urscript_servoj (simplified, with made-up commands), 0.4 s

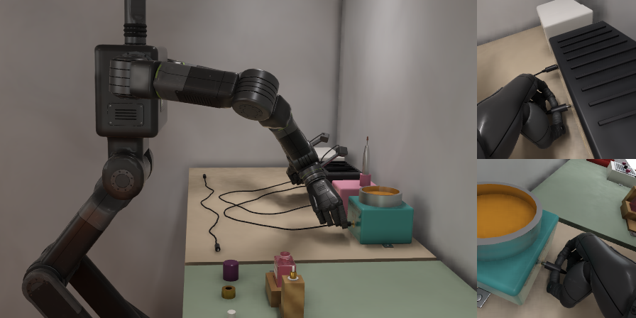R joints 87 22 -125 81 -126 78 -11, 565 -233 25, 39 4 -92, 7 -100 -1, 2, tips 18 34 106, 18 57 108, 6 45 63, -10 43 57, -22 42 52. L joints 81 16 -116 76 -123 92 -5, 546 187 25, 39 5 -92, 12 -99 0, 2, tips 17 -34 106, 18 -57 107, 7 -45 63, -10 -43 57, -22 -42 52. Torso joints 333. Base. Camera 248 -1657 484, 3 98 -19, 100 -3 1
right: servoj([1.5170, 0.3911, -2.1859, 1.4060, -2.1925, 1.3662, -0.1923])
right: rq_move(249)
right: set_thumb([0.018, 0.034, 0.106])
right: set_index([0.018, 0.057, 0.108])
right: set_middle([0.006, 0.045, 0.063])
right: set_ring([-0.010, 0.043, 0.057])
right: set_little([-0.022, 0.042, 0.052])
left: servoj([1.4130, 0.2796, -2.0174, 1.3178, -2.1554, 1.5989, -0.0878])
left: rq_move(250)
left: set_thumb([0.017, -0.034, 0.106])
left: set_index([0.018, -0.057, 0.107])
left: set_middle([0.007, -0.045, 0.063])
left: set_ring([-0.010, -0.043, 0.057])
left: set_little([-0.022, -0.042, 0.052])
set_torso([0.333])
set_base([0.000, 0.000, 0.0000])

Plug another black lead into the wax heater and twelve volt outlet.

right: servoj([1.5154, 0.3894, -2.1850, 1.3978, -2.1926, 1.3622, -0.1964])
right: rq_move(255)
right: set_thumb([0.019, 0.041, 0.102])
right: set_index([0.019, 0.050, 0.104])
right: set_ring([-0.010, 0.043, 0.056])
right: set_little([-0.022, 0.042, 0.051])
left: servoj([1.4129, 0.2779, -2.0174, 1.3102, -2.1565, 1.5961, -0.0924])
left: rq_move(255)
left: set_thumb([0.019, -0.041, 0.103])
left: set_index([0.019, -0.050, 0.104])
left: set_middle([0.007, -0.045, 0.062])
left: set_ring([-0.010, -0.043, 0.056])
set_base([0.000, 0.000, 0.0003])
